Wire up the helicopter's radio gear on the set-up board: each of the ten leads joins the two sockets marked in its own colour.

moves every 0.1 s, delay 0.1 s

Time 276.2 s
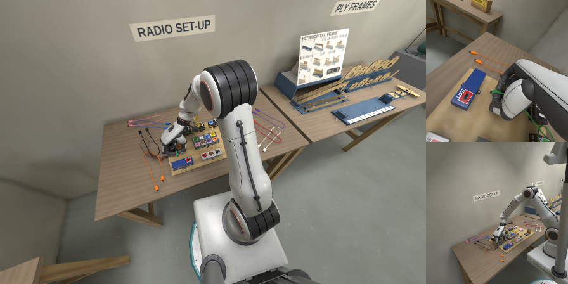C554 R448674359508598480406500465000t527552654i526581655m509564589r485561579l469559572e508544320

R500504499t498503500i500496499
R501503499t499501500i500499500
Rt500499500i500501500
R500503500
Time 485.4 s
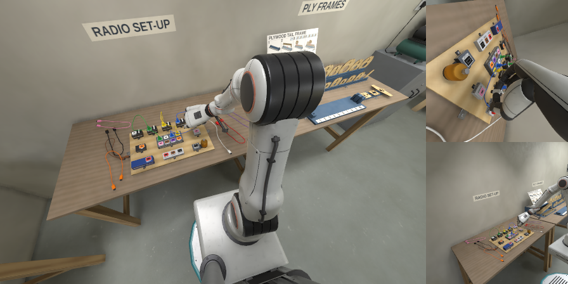C554 R472660402484581557404502471000t525552654i527581655m509564589r486560580l469559572e526534306

R500511500
hold
hold
hold
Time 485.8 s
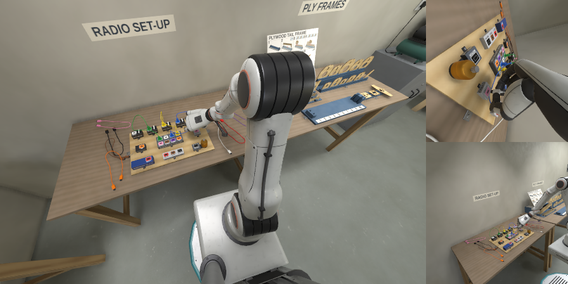C554 R472664402484580557404502470000t525552654i527581655m509564589r486560580l469559572e526535308

R501499499
hold
R501499499
hold
R501499499
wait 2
R502503500498500508500
R503507502496500514500
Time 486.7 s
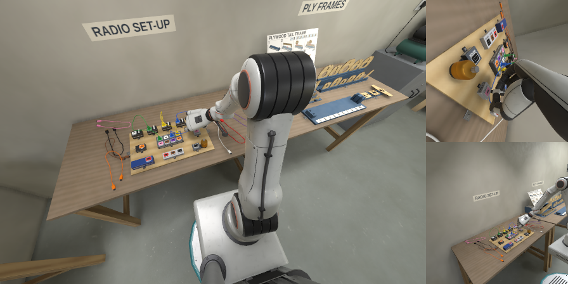C554 R473664402484580557405502470000t525552654i527581655m509564589r486560580l469559572e526535308

R503508502497500510500
R502505500
R500504499
R500504499
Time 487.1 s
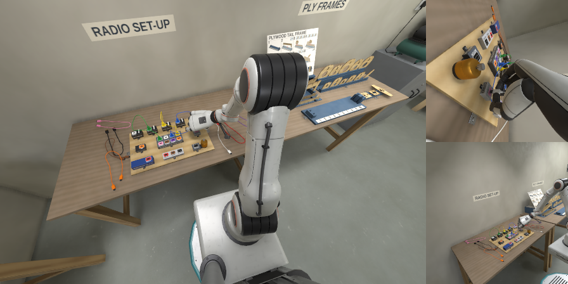C554 R473667403473580554405488471000t525552654i527581655m509564589r486560580l469559572e527538316

Rt503522488r500501499
R501501499
hold
hold
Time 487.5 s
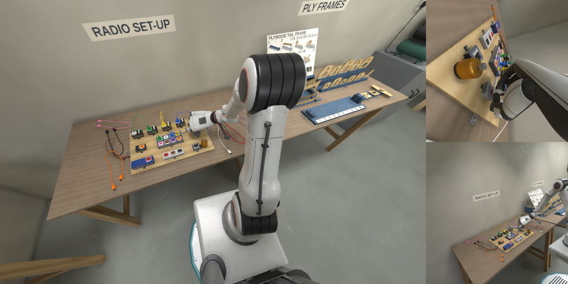C554 R473668403473580554405488471000t525553654i527581655m509564589r486561579l469559572e527538316

R500501498502503500500
R500501498503506500500
R501502498501505499500
R501502500498503498500
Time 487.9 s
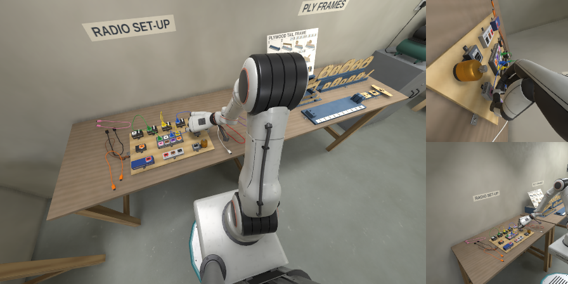C554 R473668403476578557404489475000t524552654i527581655m509564589r486561579l469559572e527538315

R502502500498498502500
R502502499501493505500
R502503498504491503500
R501503498506491499500t505522488
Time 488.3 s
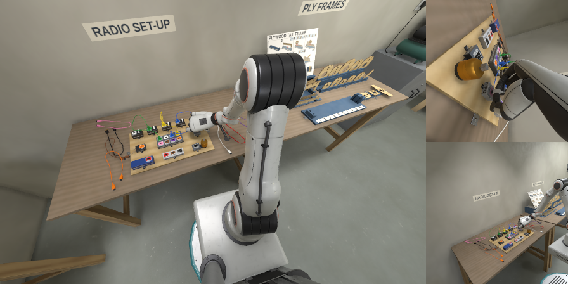C554 R473668403470577556406486469000t524553654i527581655m509564589r486561579l469559572e528539317

R500503498503495495500
R499503499500501494500
R500504500498505498500
R502504499497507502500
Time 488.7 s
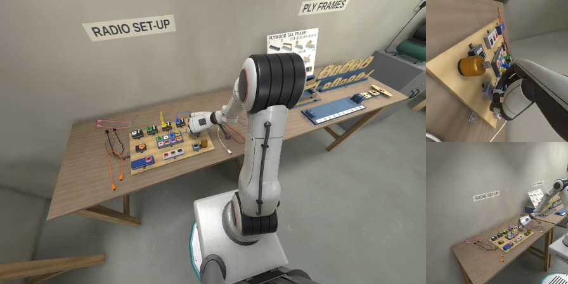C554 R472668403473577557406492466000t525552654i527581655m509564589r486561579l469559572e527538316

R502505499
R501506499500500501500
hold
hold
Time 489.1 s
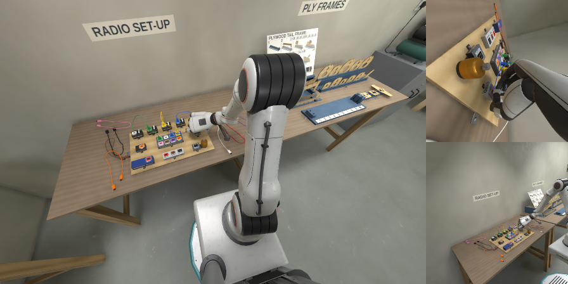C554 R473669403473578557405489470000t525553653i527581655m509564589r486561579l469559572e527539317

hold
hold
Rt502511495i501490495
Rt499500500i500499500
Rt500499500i500501500
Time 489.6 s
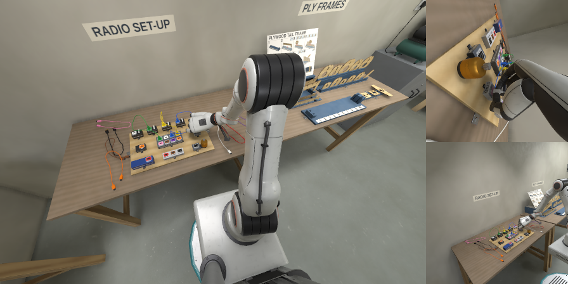C554 R473669403473578557405489470000t525552654i526581655m509564589r486561579l469559572e527539317

Rt501498500
Rt501498500i500501500
Rt501497500i500502500
Rt501491502i499507501m500498506r500498505l501498505
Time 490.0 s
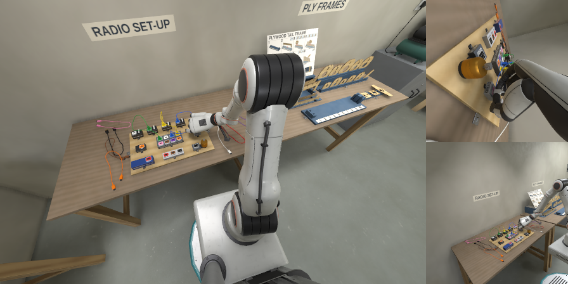C554 R473670403473578557405489470003t524550653i526584655m509564589r486561579l469559572e527539317

Rt501490502i499509501m500499508l500498504
Rt501490502i499506501m499500508r500498510l501498508
Rt501491502i499501500m499500510r500498507
Rm499499511r500500505l501500503
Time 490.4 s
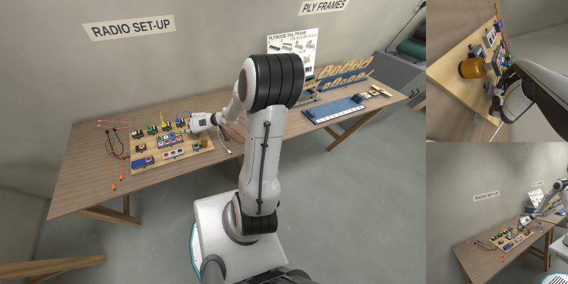C554 R473669403473578557405489470014t524542653i525592656m509563599r486558589l469556580e527539317

Rm500499510r500500503l500500502
R501500499500503500500t501496502m500501508r500500503l501499503
R500496499500508500500t502497503l501499503
R499493499501512499500t500502500r500499502
